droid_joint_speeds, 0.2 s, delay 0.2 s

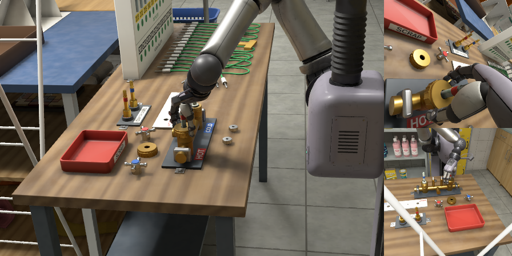R joints 153 17 44 121 -74 -74 124, 426 -73 883, 0 0 -100, 67 -74 0, 57, tips 13 4 105, 20 74 105, 5 74 106, -8 34 55. Torso joints 594. Base. Camera 168 1147 1495, 17 -88 -44, -99 -16 -6

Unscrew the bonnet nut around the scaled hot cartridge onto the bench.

[0.00, -0.01, 0.00, -0.01, 0.00, 0.00, 0.00, 0.57, 0.000, -0.021, 0.000, 0.000, -0.009, 0.000, 0.000, 0.000, 0.000, 0.000, 0.000, 0.000, 0.000, 0.000, 0.000, 0.00]
